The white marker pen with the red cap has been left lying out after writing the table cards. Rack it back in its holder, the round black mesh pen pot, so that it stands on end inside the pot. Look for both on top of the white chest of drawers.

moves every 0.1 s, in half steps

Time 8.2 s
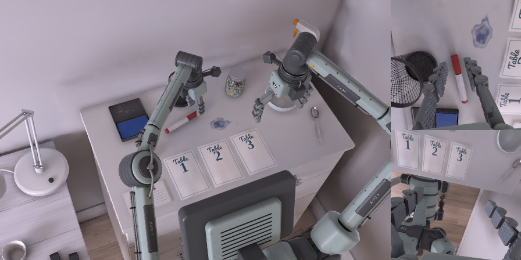C557 R573743424500600500592500540116e640713382 L522797466514599510561499421035e485746380

hold
L500500500
L500504500
L500522500
L500540503501498502476
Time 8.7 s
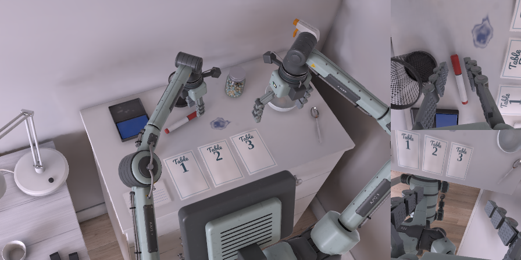C557 R573743424500600500592500540116e640713382 L522798466514598510561500421035e485746380

L500540503
L500530500
L499516498
hold
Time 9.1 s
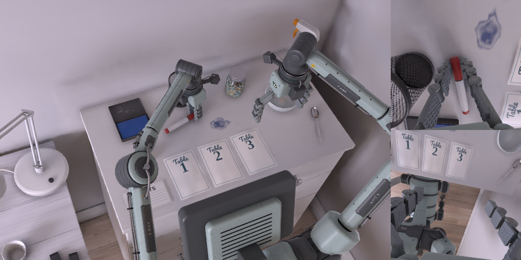C557 R573743424500600500592500540116e640713382 L521806467513599511562500421018e483748381

hold
hold
hold
hold
L500478500
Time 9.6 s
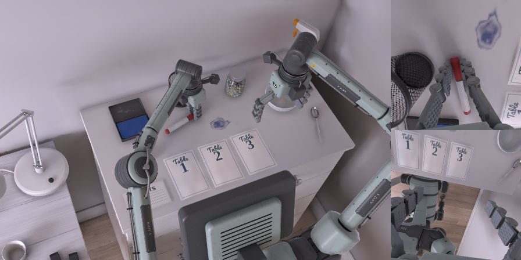C557 R573743424500600500592500540116e640713382 L521806467513599511562500421017e483748380

L500452500502500499500
L501430502502500496500e517472489
L501418502504500492500e511470488
L500412503512502483500e479470483
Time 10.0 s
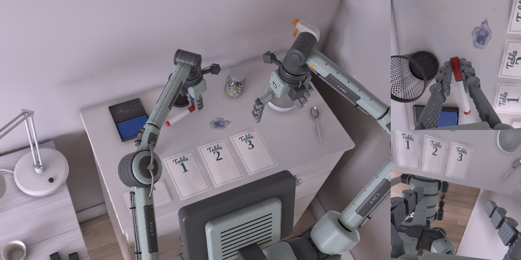C557 R573743424500600500592500540116e640713382 L522792467516598513562500421017e485743379

L498414504517504474500
L498418507519506469500
L499426508521506468500
L497436510519504467500
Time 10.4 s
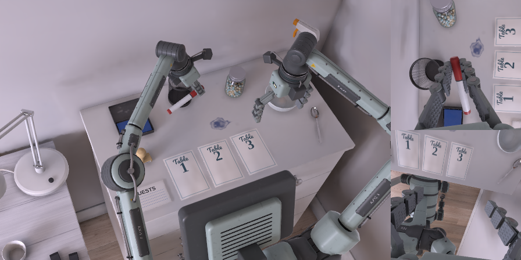C557 R573743424500600500592500540116e640713382 L521774468537589525558499419017e474739373

L494444512518504468500
L496452514519504469500
L494458515521504468500
L492462516521506468500
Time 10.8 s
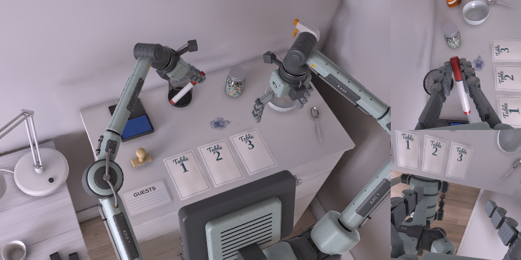C557 R573743424500600500592500540116e640713382 L521764470556575535556497417017e463742370

L491468517519506469500
L491474520518504468500
L487480523521504468500
L486484524521504468500
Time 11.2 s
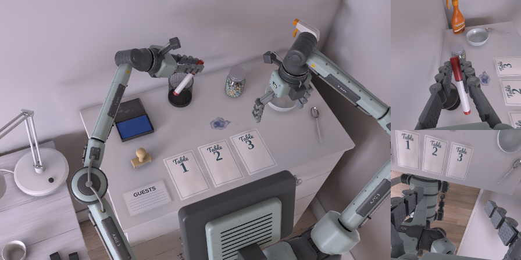C557 R573743424500600500592500540116e640713382 L518756475575551543551498414017e455751369

L486486527521504468500
L485490530519504469500
L484494531519506469500
L484496531519506469500
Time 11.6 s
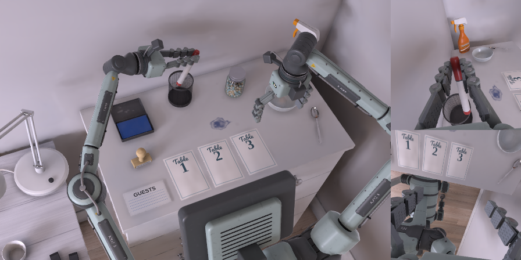C557 R573743424500600500592500540116e640713382 L514754481585525546547499412017e453763373

L482496532518504471500
L488498520511500481500
hold
hold
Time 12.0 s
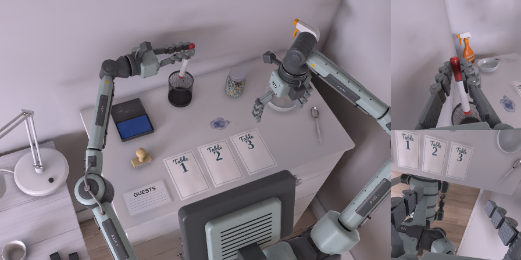C557 R573743425500600500592500540116e640713382 L512754486588508546546500411017e455771375

hold
L501522502
L501544502500502500500e493518495
L500560500
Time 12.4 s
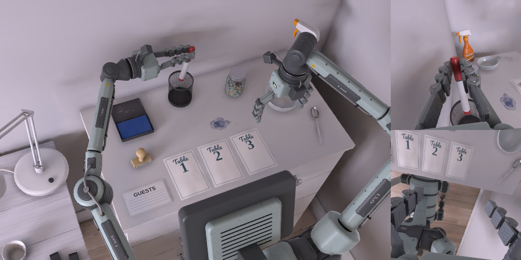C557 R573743424500600500592500540116e640713382 L512758486588509546546500411017e454773375

L500566500
L500566500
L500564500
L500556500
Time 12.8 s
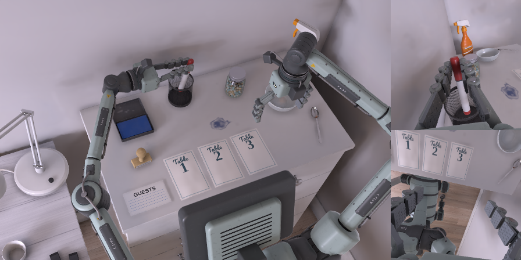C557 R573743424500600500592500540116e640713382 L512773486589508546546500411017e452781374

L500546500
L500536500
L500526500
L500514500
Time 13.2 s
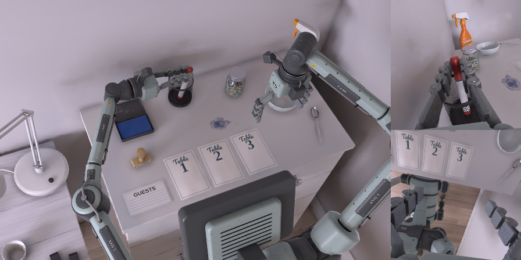C557 R573743424500600500592500540116e640713382 L512781486589508545546500411017e452786374

hold
hold
L500500500500500500519
hold
hold
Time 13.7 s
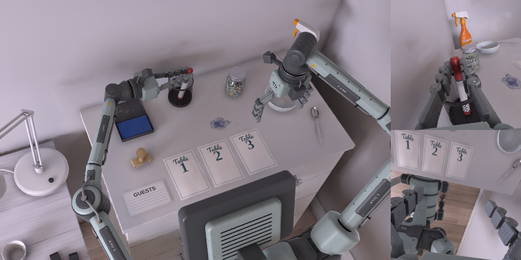C557 R573743424500600500592500540116e640713382 L512782486589509545546500411019e452786374

hold
hold
hold
L496498498
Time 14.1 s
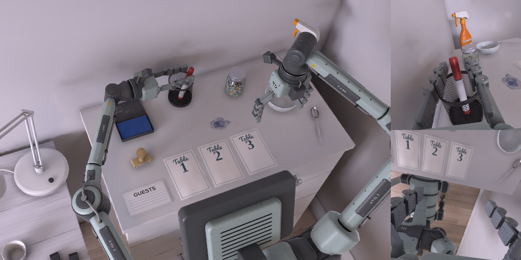C557 R573743424500600500592500540116e640713382 L512782486589508545546500411036e452786374

L480486491
L462470481
L449454474
L445444469
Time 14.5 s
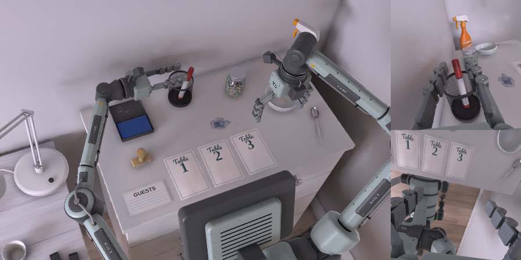C557 R573743424500600500592500540116e640713382 L506777483589508546546500411036e447784370

L446438471
L449434474
L456438476
L465448482
